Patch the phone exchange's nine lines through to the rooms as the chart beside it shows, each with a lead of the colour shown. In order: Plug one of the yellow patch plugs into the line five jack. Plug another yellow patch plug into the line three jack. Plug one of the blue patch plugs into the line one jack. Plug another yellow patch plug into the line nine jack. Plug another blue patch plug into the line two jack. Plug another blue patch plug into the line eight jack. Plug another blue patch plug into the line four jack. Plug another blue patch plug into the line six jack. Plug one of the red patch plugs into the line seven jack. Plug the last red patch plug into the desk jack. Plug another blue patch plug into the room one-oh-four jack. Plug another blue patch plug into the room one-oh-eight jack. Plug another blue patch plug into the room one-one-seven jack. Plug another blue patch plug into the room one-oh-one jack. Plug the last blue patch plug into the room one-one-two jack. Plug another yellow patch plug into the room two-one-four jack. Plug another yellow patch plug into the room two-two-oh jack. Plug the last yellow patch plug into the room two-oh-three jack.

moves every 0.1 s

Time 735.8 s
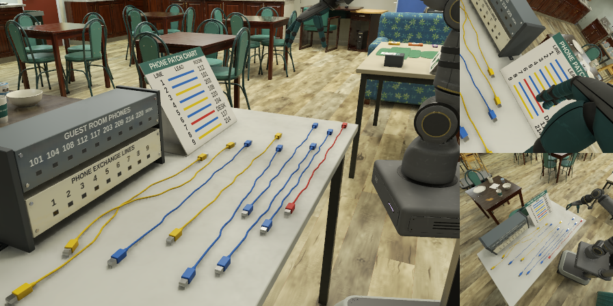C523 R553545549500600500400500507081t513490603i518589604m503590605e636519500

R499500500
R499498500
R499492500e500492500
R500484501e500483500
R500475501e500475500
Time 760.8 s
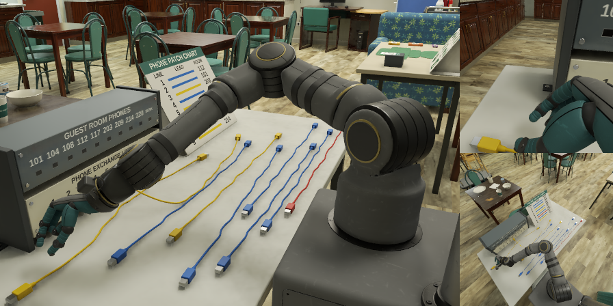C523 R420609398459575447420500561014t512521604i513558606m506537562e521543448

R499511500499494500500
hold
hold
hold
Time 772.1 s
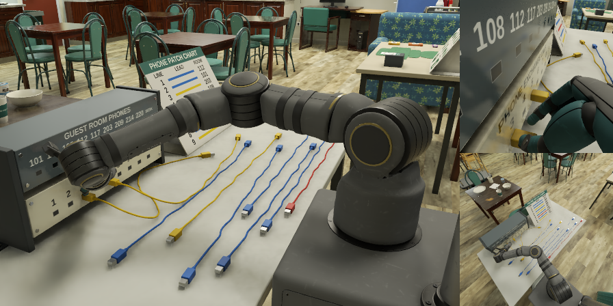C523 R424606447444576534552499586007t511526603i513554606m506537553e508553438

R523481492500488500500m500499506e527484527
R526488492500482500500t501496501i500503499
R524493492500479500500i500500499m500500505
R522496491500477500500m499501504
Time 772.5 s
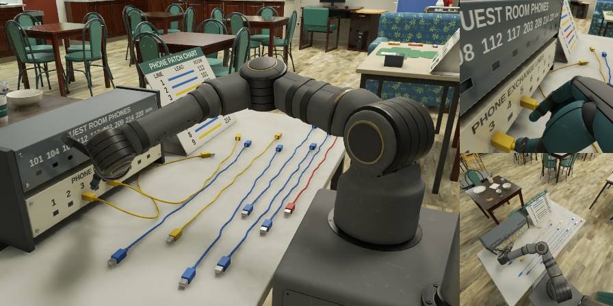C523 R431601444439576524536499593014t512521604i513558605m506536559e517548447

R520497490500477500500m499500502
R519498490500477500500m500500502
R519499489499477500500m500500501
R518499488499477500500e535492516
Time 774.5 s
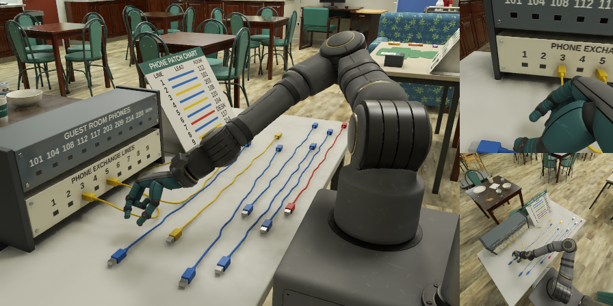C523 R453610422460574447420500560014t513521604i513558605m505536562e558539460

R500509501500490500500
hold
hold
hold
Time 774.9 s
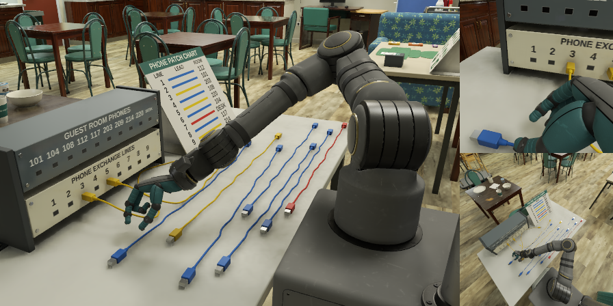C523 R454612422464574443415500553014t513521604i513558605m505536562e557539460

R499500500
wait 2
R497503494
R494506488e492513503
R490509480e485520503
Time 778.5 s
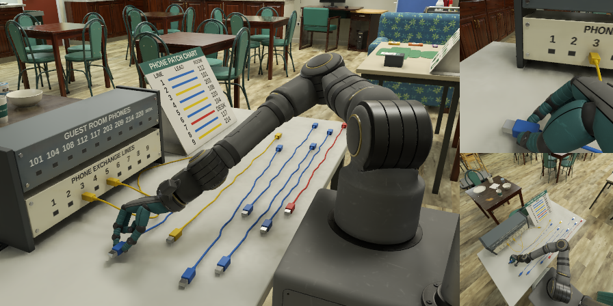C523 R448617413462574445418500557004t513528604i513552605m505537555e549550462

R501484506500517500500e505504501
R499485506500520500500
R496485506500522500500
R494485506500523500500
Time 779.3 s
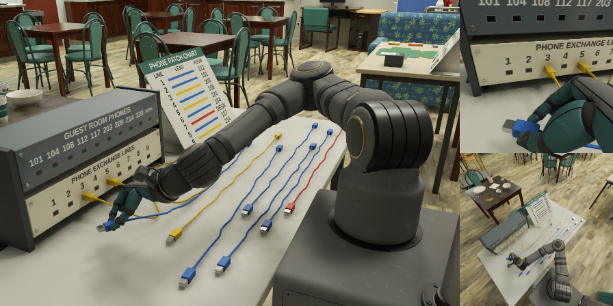C523 R444608418440574469455501589004t513528604i513552605m505538553e543553460

R485492503501524500500
R484494503501524500500
R483495503501524500500
R483497503500523500500e463510481
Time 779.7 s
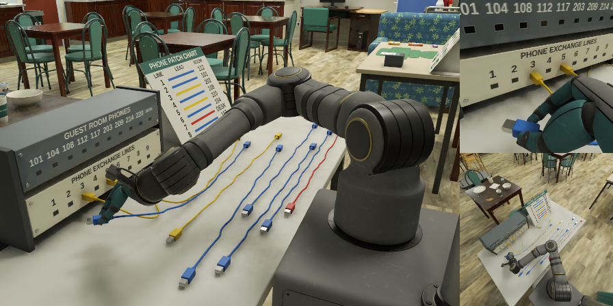C523 R438606419434574487481500598004t513528604i513552605m505538553e530555456

R483498504500523500500e465511479
R483500504500523500500e466511477
R483501504500524500500e466512474
R483502504500524500500
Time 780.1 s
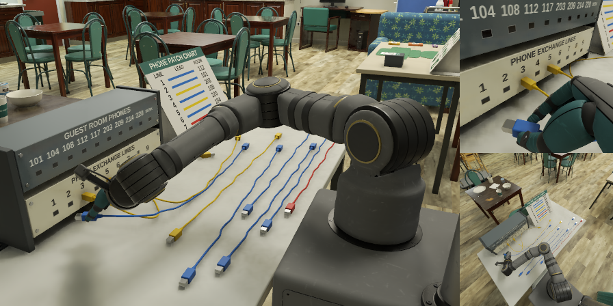C523 R432606421433574504507501600004t513528604i513552605m505538553e519559449

R483503505500524500500
R483504505500524500500
R483504505501523500500
R484505505500523500500
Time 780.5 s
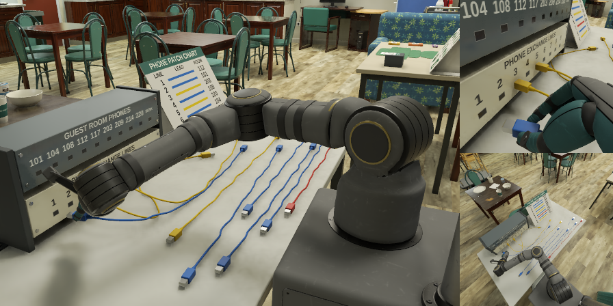C523 R427608423437575522534500594004t513528604i513552605m505538553e509562439

R486505505500521500500
R487505504500518500500
R487505505500513500500
R487504505501508500500
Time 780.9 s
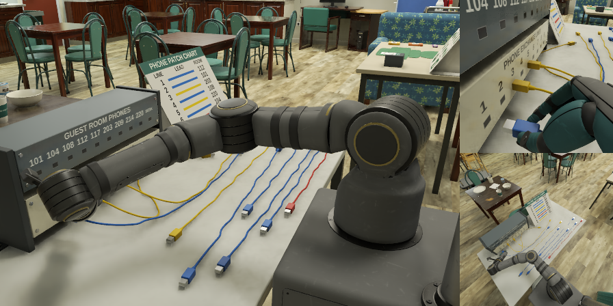C523 R422610425443575534551500586004t513528604i513552605m505538553e503564428

R491503505
hold
hold
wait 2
R497500502499499500500
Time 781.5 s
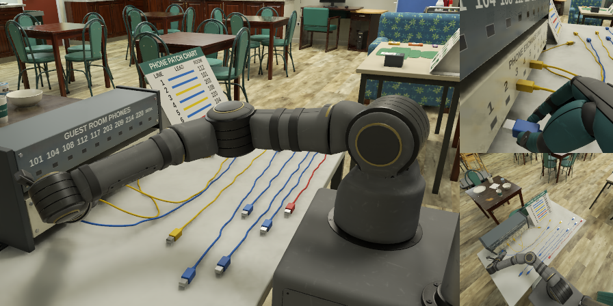C523 R421610426444574536553500585004t513528604i513552605m505538553e501564425

R494500504
R492500505
R491499504499499500500
R491499504
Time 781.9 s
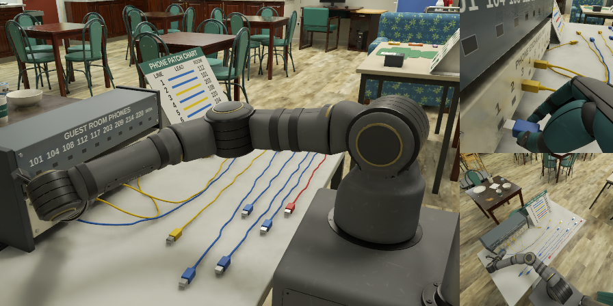C523 R418611427443575535552500585004t513528604i513552605m505538553e501564424

R492499504
R494500503
hold
hold
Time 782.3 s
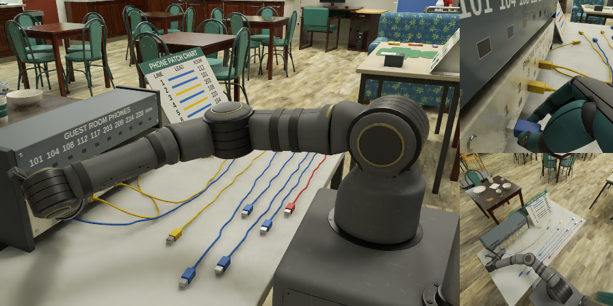C523 R416610428443575534552501585004t512528604i513552605m505538553e500564423

hold
hold
R498500502t503516494i503482493m500500501
R497500502t504526489i505473487
Rt505529486i506470484
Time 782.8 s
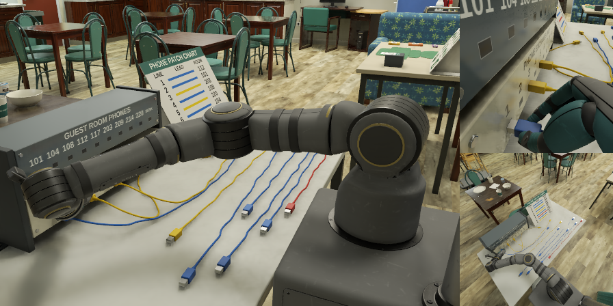C523 R416610428443575534552501585003t512529604i513552605m505538554e500564423

R497500502m500500499
hold
hold
hold
R498500502
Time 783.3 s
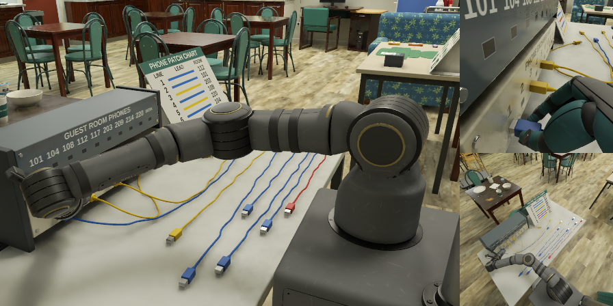C523 R416610428443575534552501585002t512530604i513552605m505538553e500564422

R496500502
R495500502
R494501502
R494501502
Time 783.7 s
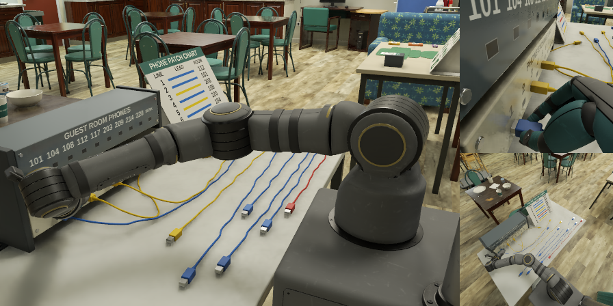C523 R415610428444575534552501585002t511530604i513552605m505538553e499564421

R494501502
R494501502
R493501503
R493501503
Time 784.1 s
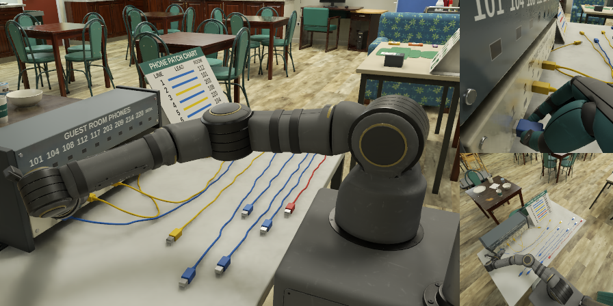C523 R415610428444575534552501585002t511531603i513552605m505538553e499564421

R493501503
R493501503t508526487
R493502503
hold
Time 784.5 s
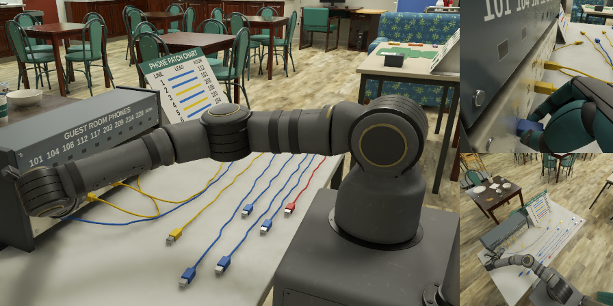C523 R414610429444575534552501585002t511531603i513553605m505538553e499564420

hold
hold
R499499502t506520491i504476489
R503497503t502507498i501491498
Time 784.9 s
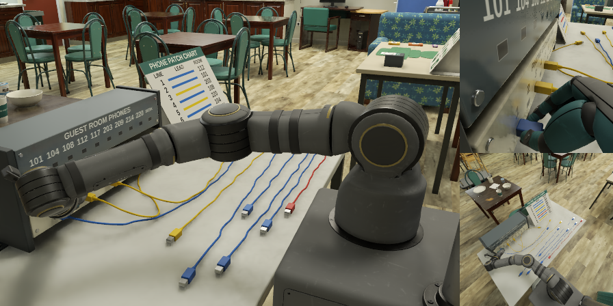C523 R414610429444575534552501585002t511531603i514553606m505538553e499564420

R503495503t500499500i499500500
R503492502t500499500i499501500
R506484500t500500499i500502500e501497507
R510477497500499500500t500500499i500503500
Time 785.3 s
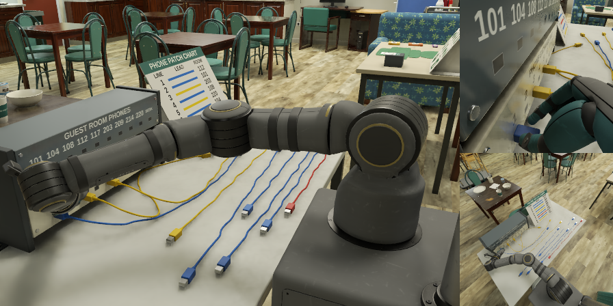C523 R415607429443575534552501585005t510528603i513554606m505538553e499563422

R520477493500494500500t501495500i500505500m500500502
R529480489500488500500t501494501i500503500
R536486490500482500500t502495501m500498506e527481546
R538491493500479500500t501497501m500499506
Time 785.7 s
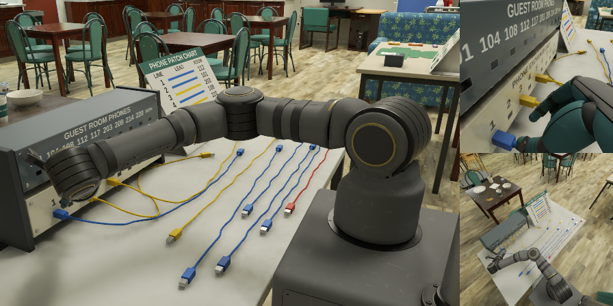C523 R424601425438574526539501592012t512523604i513558606m505536557e505559433

R538496498500477499500m500500506
R537498502500477499500t501499500
R537499505500477499500m500500502
R536500508500477500500
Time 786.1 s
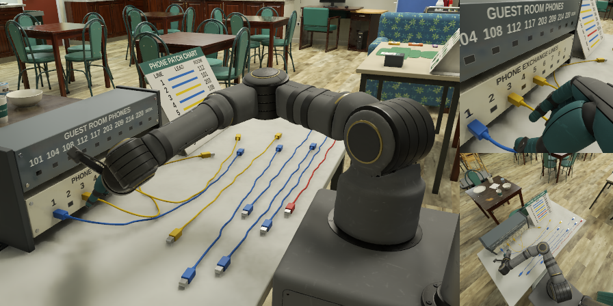C523 R435600425434575509514500599013t513521604i513558606m505536561e518554447

R536500510500477500500m500500501
R535501512500477500500
R534500513500477499500e562489526
R533501513500477499500e566491522
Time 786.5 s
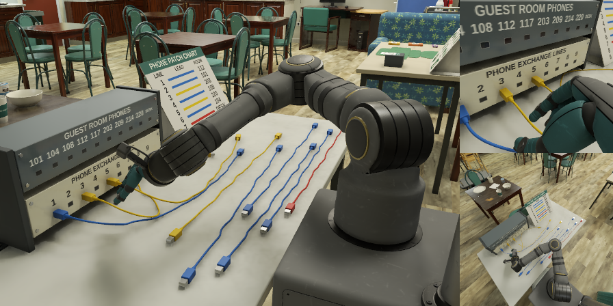C523 R447600429434575492488500599013t513521604i513558606m505536562e536550458

R532500514500477500500e569491516
R530501515500476500500e571490510
R528501517500476500500e569489503
R526501518499476500500e564487496
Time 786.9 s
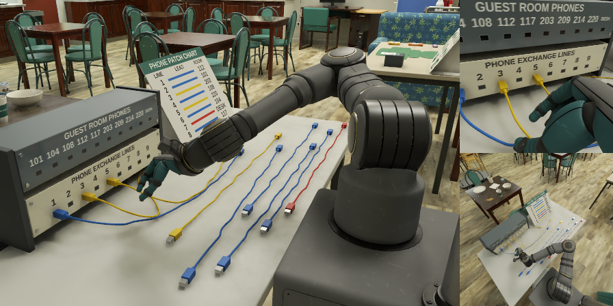C523 R457601433438575475462500592013t513521604i513558606m505536562e558547462

R526501519499477500500e561484491
R527502519499477500500e554479486
R531504517500477500500e548476482
R534507514500476500500
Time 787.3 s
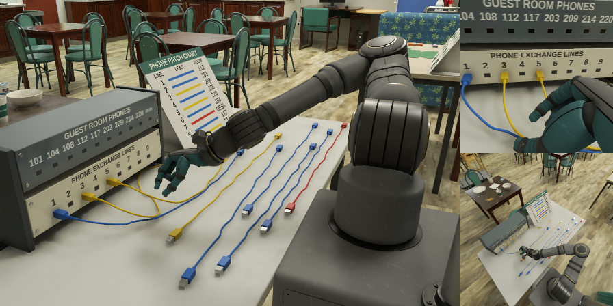C523 R466602438447575460439500579013t513521604i513558606m505536562e577541459

R535513510500476501500
R532518506499477501500
R523521503499479500500
R514521501499482500500
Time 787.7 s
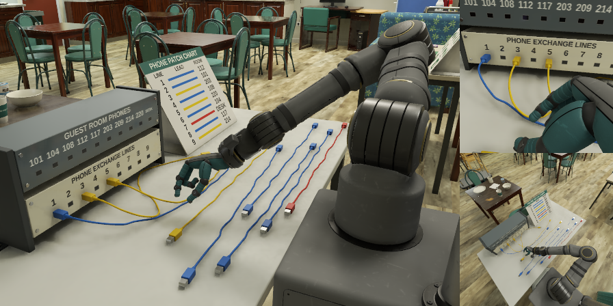C523 R476607440458574448421499562013t513521604i513558606m505536562e584533453

R506518500500486500500
R502515500500490500500
R500509500500494499500
hold
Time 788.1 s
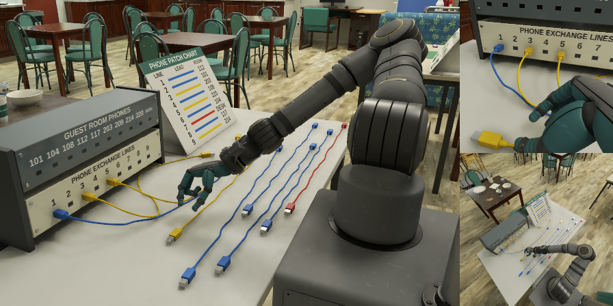C523 R478612440465574443415500552013t513521604i513558606m505536562e581533455

hold
hold
R500500500
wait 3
R499500500
hold
hold
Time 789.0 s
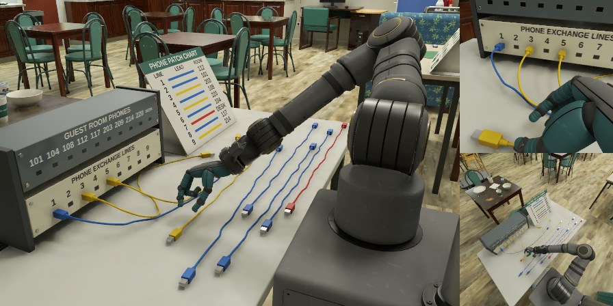C523 R478612440465574443415500552013t513521604i513558606m505536562e580532455

R496503494
R493506488
R490509480
R488512476500501500500
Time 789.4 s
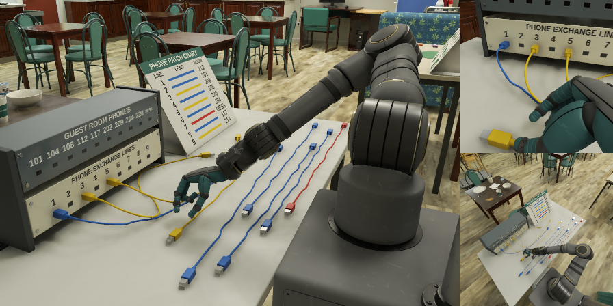C523 R476614436465574443415500552013t513521604i513558606m505536562e579535456

R488515476
R489517479
R493516486
R496514493
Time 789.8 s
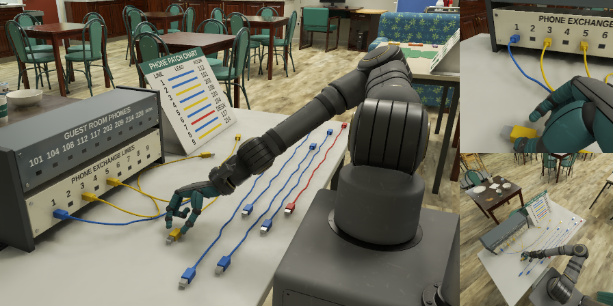C523 R472619429465574443415500553013t513521604i513558606m505536562e578546459

R499509498
R499505499
hold
hold
